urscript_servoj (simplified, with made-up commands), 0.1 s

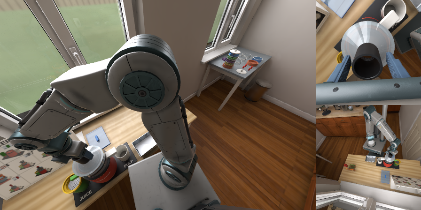R joints -35 12 32 115 -9 55 98, 247 371 288, 2 0 -100, -44 -90 0, 68. Torso joints 485. Base. Camera -4 120 774, 61 -26 -75, -39 -92 0
servoj([-0.6154, 0.2097, 0.5603, 2.0030, -0.1540, 0.9614, 1.7076])
rq_move(97)
set_torso([0.485])
set_base([0.000, 0.000, 0.0000])

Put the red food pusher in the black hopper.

servoj([-0.6032, 0.1781, 0.5642, 1.9681, -0.1238, 1.0202, 1.6794])
set_base([0.000, 0.000, 0.0005])
